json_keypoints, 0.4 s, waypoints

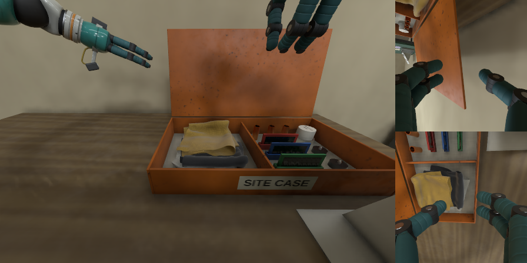R 441 -127 297, 9 3 -100, -100 -2 -9, 42, tips 0 -30 145, 12 29 146, -12 29 147. L 676 173 269, 50 -75 -42, 83 56 -2, 51, tips 0 34 145, 12 -34 146, -12 -34 146. Base. Head 0 28. Camera 199 0 269, 88 0 -47, 0 -100 0
{"right": {"points": [430.9, -131.3, 416.8, 472.0, -126.5, 300.0, 410.6, -127.7, 294.7], "thumb": [0.0, -29.5, 145.2], "index": [11.5, 29.3, 146.4], "middle": [-11.5, 29.3, 146.6]}, "left": {"points": [615.5, 263.3, 319.9, 704.9, 192.7, 268.4, 646.6, 153.0, 269.7], "thumb": [0.0, 34.1, 145.4], "index": [11.5, -33.6, 146.4], "middle": [-11.5, -33.5, 146.5]}, "base": [0.0, 0.0, 0.000], "head": [0.001, 0.489]}

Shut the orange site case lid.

{"right": {"points": [411.7, -134.2, 442.1, 449.1, -133.5, 324.1, 388.5, -133.8, 320.5], "thumb": [0.0, -29.4, 145.0], "index": [11.5, 27.9, 146.4], "middle": [-11.5, 28.7, 146.3]}, "left": {"points": [657.3, 254.0, 299.8, 753.8, 178.9, 274.1, 698.2, 137.1, 282.4], "thumb": [0.0, 33.8, 145.4], "index": [11.5, -33.3, 146.4], "middle": [-11.5, -33.2, 146.5]}, "base": [-0.1, 0.2, 0.000]}
